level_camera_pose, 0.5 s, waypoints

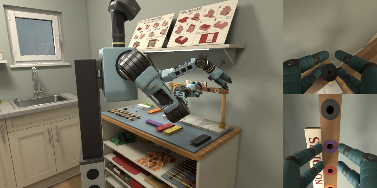R 374 221 1236, 70 -1 71, 1 100 1, 21, tips 19 -17 130, 19 19 131, -19 19 131, -19 -18 131. L 508 176 1114, 75 65 10, 11 2 -99, 8, tips 19 16 128, 19 -9 125, -19 -21 130, -19 19 130. Base. Camera 1368, 0 20 98, 100 2 0
R593555559570499571501600501021t500500500i500500500m500500500r500500500 L627544529575565510511502401008t500500500i500500500m500500500r500500500 B500500500

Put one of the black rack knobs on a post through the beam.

R594556559570499571501600500006t500532481i500455468m500455467r500545465 L626544527549565442423501436000t500481490i500526483m500543472r500459472
